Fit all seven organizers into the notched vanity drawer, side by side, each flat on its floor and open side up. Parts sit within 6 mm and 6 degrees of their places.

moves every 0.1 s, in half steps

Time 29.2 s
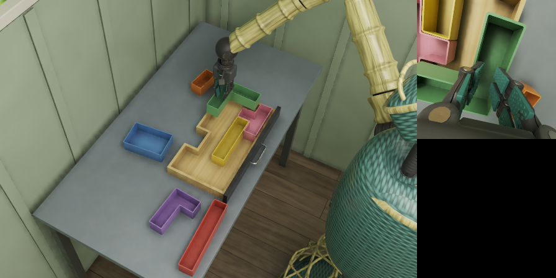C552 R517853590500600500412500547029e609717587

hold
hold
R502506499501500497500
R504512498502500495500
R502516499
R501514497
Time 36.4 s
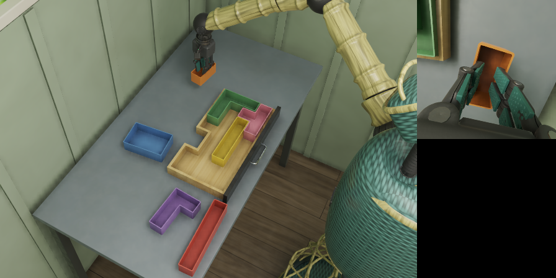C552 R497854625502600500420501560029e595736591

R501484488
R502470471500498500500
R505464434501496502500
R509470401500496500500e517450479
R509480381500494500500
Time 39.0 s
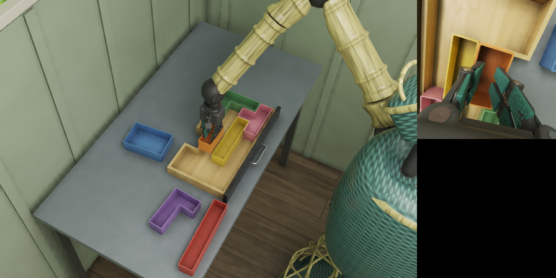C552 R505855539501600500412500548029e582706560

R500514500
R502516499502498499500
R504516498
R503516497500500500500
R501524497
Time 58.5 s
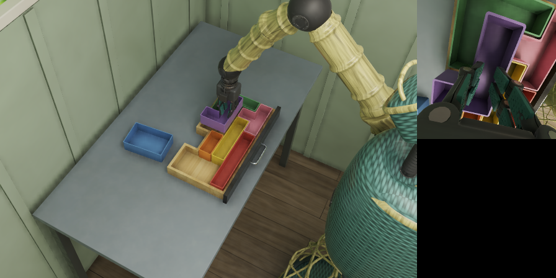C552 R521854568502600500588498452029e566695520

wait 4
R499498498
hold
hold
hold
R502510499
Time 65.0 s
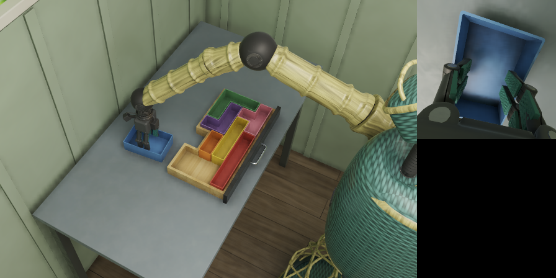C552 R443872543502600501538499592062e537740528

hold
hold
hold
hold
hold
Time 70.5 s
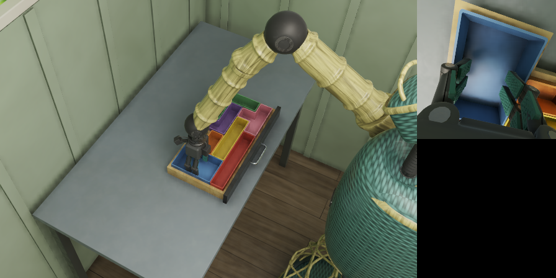C552 R492871514502600500548499588062e551708511

R500502500
R502492499
R501478497
R500460500
R500444500
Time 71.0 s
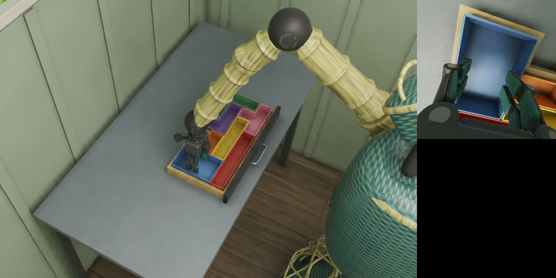C552 R492865514502600500548499588062e554705511

R500442500
R502448499
R501464497
R499478498
R500488500
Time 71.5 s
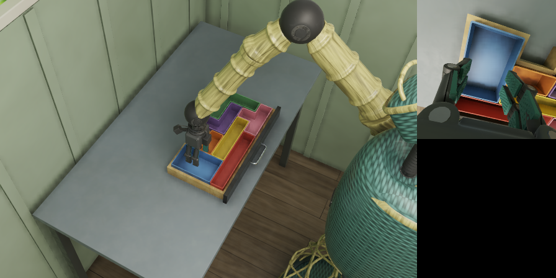C552 R492854514502600500548499588062e560698510

R500494500
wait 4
R500500500
R500502500
hold
hold
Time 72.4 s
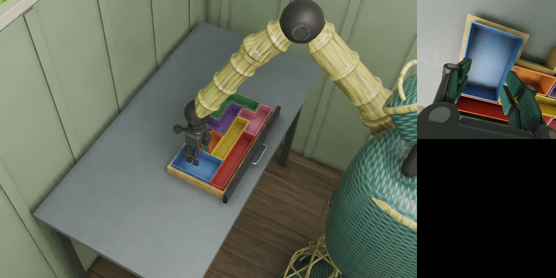C552 R492854514502600500548499588062e560698511

hold
R513476499502500499540
R524450495502500499540
R540418491501500502540
R550398490500500500530
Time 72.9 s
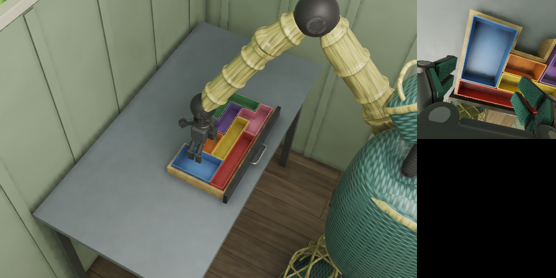C552 R498842513501600501548498588107e568690508

R547406492e583438499
R534432493e565458503
R516466497e534478502
Re509494500
hold
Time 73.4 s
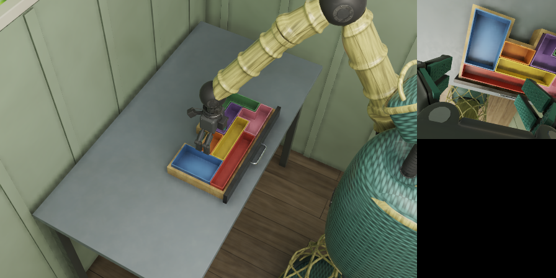C552 R504829512502600501548498588112e582680508

hold
hold
hold
hold
hold
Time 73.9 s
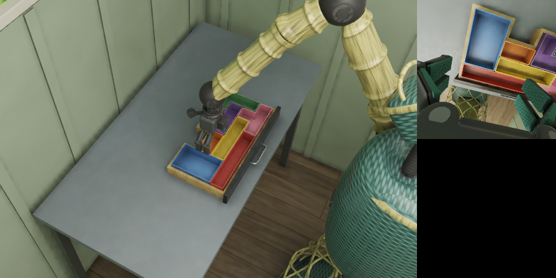C552 R504829512502600501548498588112e582680508

hold
hold
hold
hold
hold
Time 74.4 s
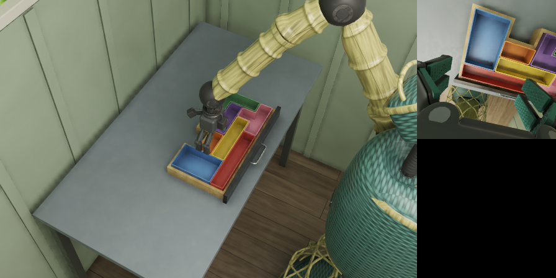C552 R505829512502600501548498588112e582680508

done
